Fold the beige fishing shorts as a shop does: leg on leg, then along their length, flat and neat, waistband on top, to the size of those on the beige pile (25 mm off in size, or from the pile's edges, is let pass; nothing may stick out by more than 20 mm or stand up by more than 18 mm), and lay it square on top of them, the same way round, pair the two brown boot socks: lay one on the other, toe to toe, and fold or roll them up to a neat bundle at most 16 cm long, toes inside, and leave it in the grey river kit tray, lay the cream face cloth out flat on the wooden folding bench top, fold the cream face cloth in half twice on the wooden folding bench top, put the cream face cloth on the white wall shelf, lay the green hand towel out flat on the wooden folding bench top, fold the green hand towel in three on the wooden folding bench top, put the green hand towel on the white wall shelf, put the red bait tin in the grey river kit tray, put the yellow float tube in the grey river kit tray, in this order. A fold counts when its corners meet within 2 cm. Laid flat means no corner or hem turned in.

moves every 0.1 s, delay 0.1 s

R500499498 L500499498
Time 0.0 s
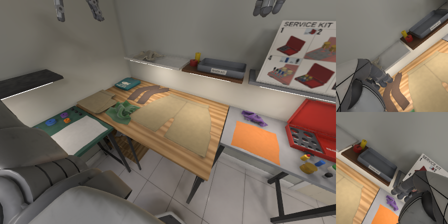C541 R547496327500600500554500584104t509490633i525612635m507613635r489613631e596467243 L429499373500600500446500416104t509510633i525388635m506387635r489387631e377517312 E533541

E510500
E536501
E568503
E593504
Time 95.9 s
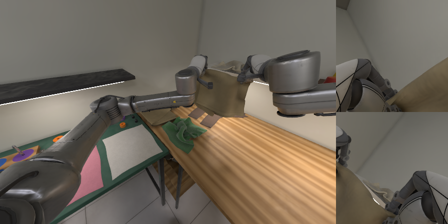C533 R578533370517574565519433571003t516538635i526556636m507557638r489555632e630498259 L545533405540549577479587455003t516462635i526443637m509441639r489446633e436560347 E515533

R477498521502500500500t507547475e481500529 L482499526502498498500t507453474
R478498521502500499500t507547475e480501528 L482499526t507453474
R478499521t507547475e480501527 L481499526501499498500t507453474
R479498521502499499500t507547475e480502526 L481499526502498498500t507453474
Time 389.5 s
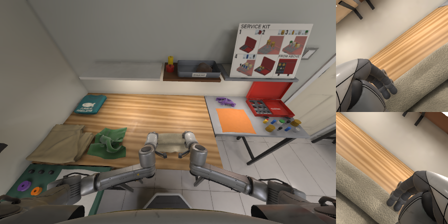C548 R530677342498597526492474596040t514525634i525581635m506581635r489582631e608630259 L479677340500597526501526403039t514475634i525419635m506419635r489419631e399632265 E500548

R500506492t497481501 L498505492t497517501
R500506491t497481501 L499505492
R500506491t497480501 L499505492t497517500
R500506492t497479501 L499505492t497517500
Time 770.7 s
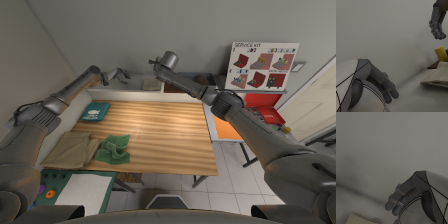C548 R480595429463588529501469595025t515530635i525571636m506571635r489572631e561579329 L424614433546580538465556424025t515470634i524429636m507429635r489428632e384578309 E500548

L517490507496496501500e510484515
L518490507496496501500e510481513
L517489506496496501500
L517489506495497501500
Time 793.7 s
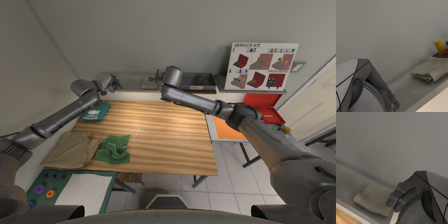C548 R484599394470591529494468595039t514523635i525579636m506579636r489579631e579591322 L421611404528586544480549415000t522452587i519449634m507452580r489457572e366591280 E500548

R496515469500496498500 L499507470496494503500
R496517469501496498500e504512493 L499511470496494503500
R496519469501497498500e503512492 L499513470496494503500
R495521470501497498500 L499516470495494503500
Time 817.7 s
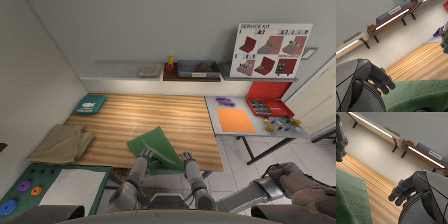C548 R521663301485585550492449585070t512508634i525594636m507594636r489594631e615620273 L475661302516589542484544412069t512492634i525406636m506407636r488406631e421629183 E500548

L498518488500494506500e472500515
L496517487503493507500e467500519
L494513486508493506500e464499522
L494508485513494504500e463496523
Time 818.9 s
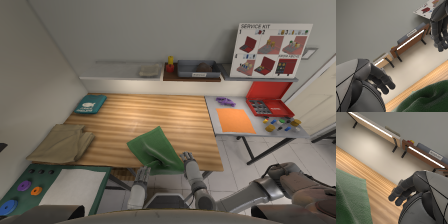C548 R522663301485585550492449585070t512508634i525594636m507594636r489594631e615620273 L472667286509564576492577436069t512492634i525406636m506407636r489406631e389625203 E500548

hold
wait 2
R499499499
R496498498502500502500e499504492
R493497497504501505500e499510481
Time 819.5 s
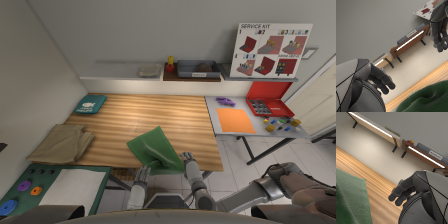C548 R522662301485585550492449585070t512508634i525594636m507594636r489594631e615620273 L472667286510564576491577436069t512492634i525406636m506407636r489406631e388625203 E500548

R490496495505502507500e497515470
R489495493507503507500e496518460
R490494492509503507500e494518450
R493496491511504505500e493518443
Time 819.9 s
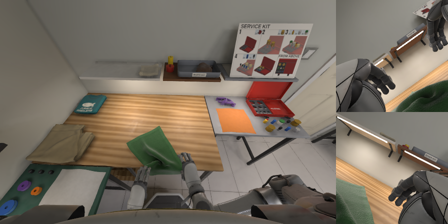C548 R517660299479579558500441581070t512508634i525594636m507594636r489594631e613628256 L472667286510564576491577436069t512492634i525406636m506407636r489406631e388625203 E500548

R497498489511505503500e491515437
R501501487511505500500e490511433
R504505485510504497500e489506432
R507510483508504494500e488501436
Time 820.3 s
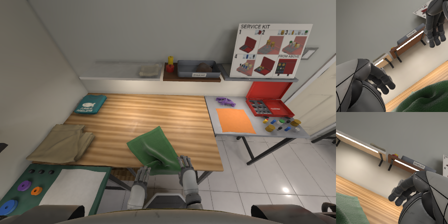C548 R516659296481570569506431572070t512508634i525594636m507594636r489594631e610632235 L472667286510564576491577436069t512492634i525406636m506407636r489406631e388625204 E500548

R509513482506503492500e488497442
R510514482504502491500e490495450
R509513484503502492500e491494460
R507510488501501494500e493494471
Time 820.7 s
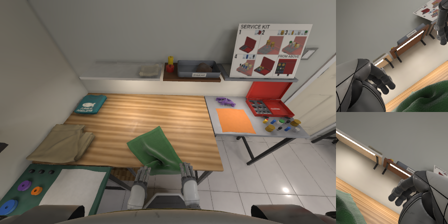C548 R520664289492565576501424565070t512508634i525594636m507594636r489594631e605632211 L472667286510564576492577436069t512492634i525406636m506407636r489406631e388625204 E500548

R505506493500501496500e496496484
R502502497e499499494
R501500500500500500500e500500499
hold
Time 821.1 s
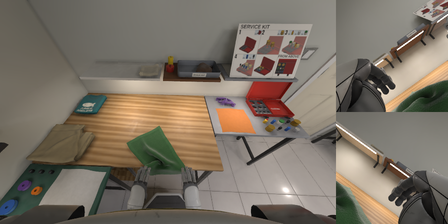C548 R522667286497564577497423564070t512508634i525594636m507594636r489594631e603630203 L472667286510564576491577436069t512492634i525406636m506407636r489406631e388625204 E500548

R500500500
hold
hold
R500500501
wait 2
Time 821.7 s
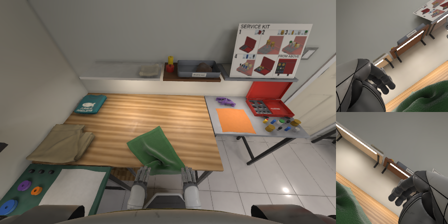C548 R522667286497564576497423564070t512508634i525594636m507594636r489594631e603630203 L472667286510564576491577436069t512492634i525406636m506407636r489406631e388625204 E500548

hold
R501503500501500500500 L500503500501500500500
R501507500502500500500 L500507500502500499500
R500511500503500500500 L500511500503500499500
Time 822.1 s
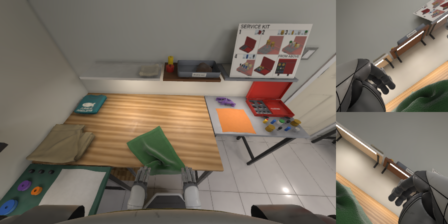C548 R522668286497564577497423564070t512508634i525594636m507594636r489594631e603630203 L472668286510563577492577437069t512492634i525406636m506407636r489406631e388625204 E500548

R500514500504500500500 L500514500504500500500
R501516500505500501500 L500516500504500500500
R500517500505500501500 L500517500504500499500
R500516500504500500500 L500516499504500499500
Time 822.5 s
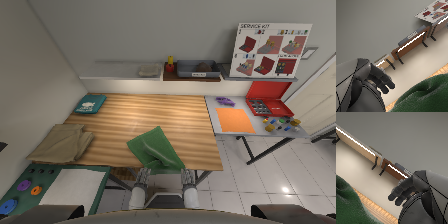C548 R522674286496558581498419558070t512508634i525594636m507594636r489594631e602632206 L472674286511559580492581442069t512492634i525406636m506407636r489406631e390627207 E500548

R500516500504500500500 L500515499504500500500
R500513500503500500500 L500513500503500500500
R501509500502500500500 L500510500502500500500
R500505500501500500500 L500505500501500500500
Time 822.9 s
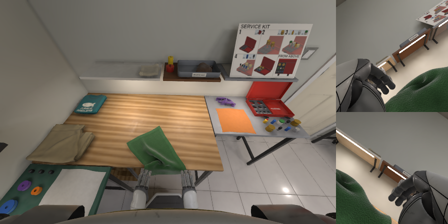C548 R522680286496553584498415553070t512508634i525594636m507594636r489594631e599634209 L472680286511554584493584447069t512492634i525406636m506407636r489406631e393630210 E500548

hold
hold
L500499500500500500500
Rt500498500i500502500m500502500r500502500 Lt500502500i500498500m500497500r500497500
R500500503t499495500i500505500m500505500r500506500 L500501503t499506500i500494500m500494500r500494500
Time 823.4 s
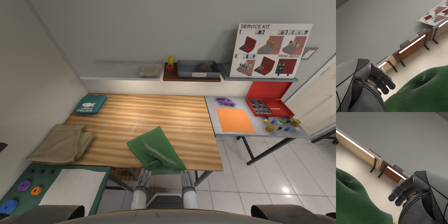C548 R522681286496553585498415553070t512508634i525594636m507594636r489594631e598635210 L472680286511553584493585447069t512492634i525406636m506407636r489406631e394631210 E500548

R500500505t499491500i500509500m500509500r500509500 L499502505t499509500i500491500m500491500r500491500
R500501507t498490500i500510500m500510500r500510500 L499502506500499500500t498511500i500490500m500489500r500489500
R500501507t498490500i500510500m500510500r500509500 L499502506t499509500i500491500m500490500r500491500
R500501507500501500500r500506500 L499502506500499500500
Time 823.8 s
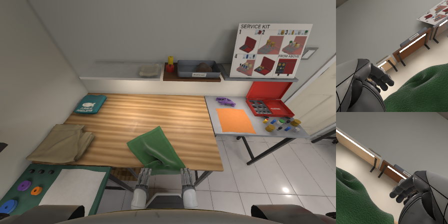C548 R522681288496553585498415553091t510498634i525605636m507604636r489605631e598635211 L472681288511553584494585447092t510503634i525395636m507395636r488394632e394631211 E500548

R500501506 L499502506
R500501506 L499502505500499500500
R500501507 L499502505
R500501507 L499502506500499500500
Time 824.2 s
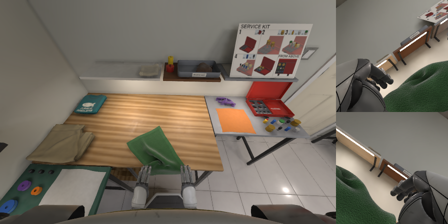C548 R522681291497553585498415553100t509493634i525609636m507609636r489609631e597636212 L471682290510553584494585447099t509506634i525391636m507391636r488391632e395632212 E500548

R500501507 L499502506
R500501507500501500500 L499501506500499500500
R499501507 L500501506
R500500507 L500501507
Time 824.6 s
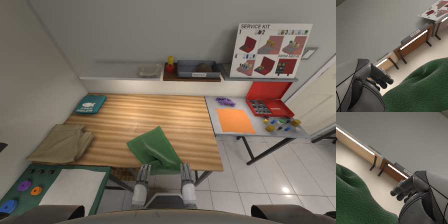C548 R522682294498553585499415553100t509493634i525609636m507609636r489609631e596637214 L471683293509553584495585447099t509506634i525391636m507391636r488391632e396633213 E500548

R500499507 L501500508
R501499507 L501499509
R501499508 L501499509
R501499508 L501499509
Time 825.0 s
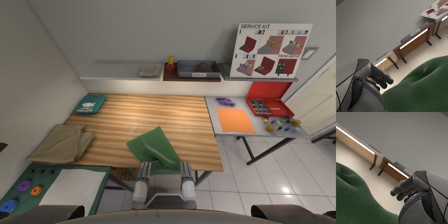C548 R522682297498553585499415553100t509493634i525609636m507609636r489609631e596637215 L471683297509553584495585447099t509506634i525391636m507391636r488391632e396633215 E500548

R500498508 L501499509
R500498508 L501499509
R501499507 L500500508
R501500504 L500500505
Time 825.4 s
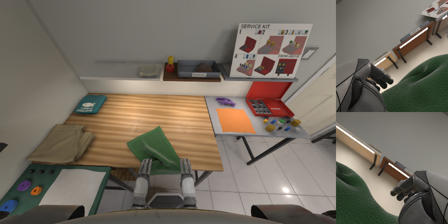C548 R522681301498553585499415553100t509493634i525609636m507609636r489609631e596638217 L471683301509553584495585447099t509506634i525391636m507391636r488391632e397634218 E500548

hold
hold
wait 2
R500498500 L500498500
R500496500 L500496500
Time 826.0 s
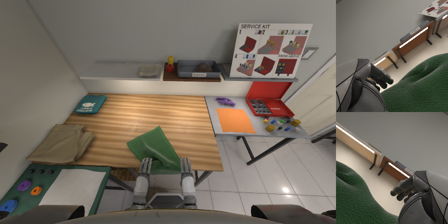C548 R522682302498553585499415553100t509493634i525609636m507609636r489609631e596638218 L471683302509553584495585447099t509506634i525391636m507391636r488391632e397634218 E500548

R500495499 L500495500
R500494499 L500494499
R500494499 L500493499
R501494499 L500493499
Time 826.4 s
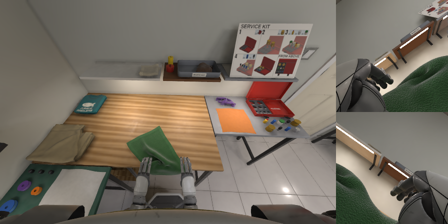C548 R522680302498553585499415553100t509493634i525609636m507609636r489609631e597637217 L471681302508553584495585447099t509506634i525391636m507391636r488391632e396634218 E500548

R501494499 L500493499
R500494499 L500494499
R500494499 L500494499
R500494499 L500493499
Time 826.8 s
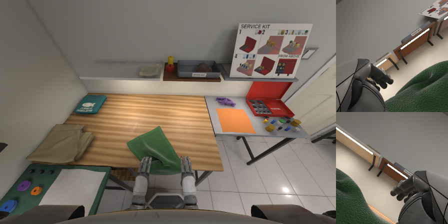C548 R522677301498553585499415553100t509493634i525609636m507609636r489609631e597637217 L471679301508553584495585447099t509506634i525391636m507391636r488391632e395633217 E500548

R500494498 L500493498
R500494498 L500494497
R500495498 L500494496
R500495498 L500494496
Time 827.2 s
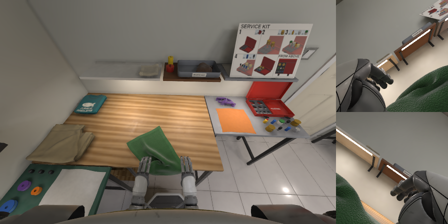C548 R522675301498553585499415553100t509493634i525609636m507609636r489609631e598636216 L471676301508553584495585447099t509506634i525391636m507391636r488391632e394632216 E500548

R500495497 L500494496
R500495497 L500494496
R500495497 L500495496
R500495497 L500495496
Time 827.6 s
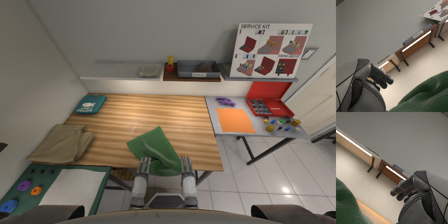C548 R522673300498553585499415553100t509493634i525609636m507609636r489609631e599636215 L471674299509553584495585447099t509506634i525391636m507391636r488391632e393631215 E500548

R500496497 L500494496
R500496497 L500494496
R500497498 L500496497
R500498498 L500497498
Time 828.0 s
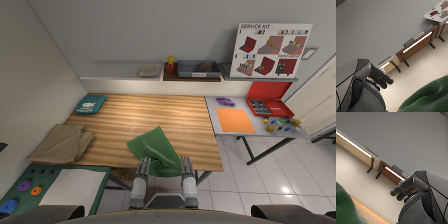C548 R522671299498553585499415553100t509493634i525609636m507609636r489609631e599635214 L471671297508553584495585447099t509506634i525391636m507391636r488391632e392631213 E500548

R500499499
hold
hold
R500500497t500502500i500497500m500497500r500497500 L500500497t500498500i500503500m500503500r500503500
R500501494501500500500t501505500i500494500m500494500r500493500 L500501495501500500500t501495500i500506500m500506500r500506500
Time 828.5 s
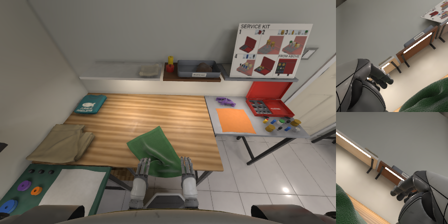C548 R522671298498553585499415553099t509493634i525609636m507609636r489609631e599635213 L471671297509553584495585447099t509506634i525391636m507391636r488391632e392630213 E500548

R500502490502500500500t501508500i500491500m500491500r500490500 L499502492502500500500t501492500i500509500m500509500r500509500
R499503489503500500500t502509500i500491500m500490500r500489500 L499504490503500500500t502491500i500509500m500510500r500510500
R499504489503500500500t502509500i500491500m500495500r500495500 L499505490503500500500t501491500i500508500m500505500r500504500
R499505490503500500500t500502500i500497500m500495500r500496500 L500505492502500499500t500498500i500503500m500505500r500505500
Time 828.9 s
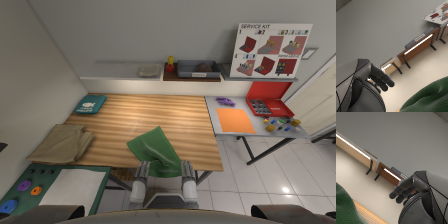C548 R522672295498551586499414551082t511502634i525599636m507600636r489599631e599635212 L471672294508551586495586450081t511498634i525401636m507400636r488401631e392630212 E500548

R500506491503500500500t500502500i500497500m500496500 L500506493503500499500t500498500i500503500m500504500
R499507493503500500500t500502500i499500500m500499500r500498500 L500507493503500500500t500498500
R499507494503500500500t501518499i499492500m500497499 L500508494504500500500t500498500
R499508493504500500500t500500499i500500499m500499500 L500509494504500500500t500498500
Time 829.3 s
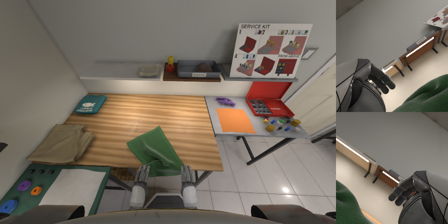C548 R522674291498546589499411546072t511506634i525594636m507595636r489595631e598636212 L470674291509547588496588453071t511494634i525406636m506406636r489405631e393631212 E500548

R500510493504500500500t500501500i500500499m500498500 L500510494503500500500t500493500i500504500m500503500r500504500
R499511495503500500500t499493500m500501500 L500511495503499500500t500502500i500499500m500500499r500501500
R498512496503500500500i500501500 L501512496503500500500t500500499i500499500m500500499r500499500
R499511496503500500500 L501512496503500499500t500502500
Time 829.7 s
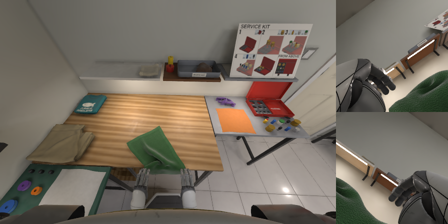C548 R521678289498541591499409541067t512510634i525593635m506593635r489595631e595637213 L470678289509542590496591458065t512489635i525408636m506408635r489408632e396633213 E500548

R499510497503500500500 L501511497503500499500m500499500
R499507498 L501508498502500500500
R500504499
R500501500500500500500m500499500 L500501500
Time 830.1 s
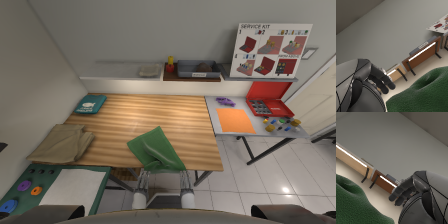C548 R521682287498537593499407537069t512509634i525594635m506594635r489595631e591639214 L471683287509538592497593463069t512492634i525406636m506406635r488406631e400635214 E500548

Lt500500499
hold
hold
hold
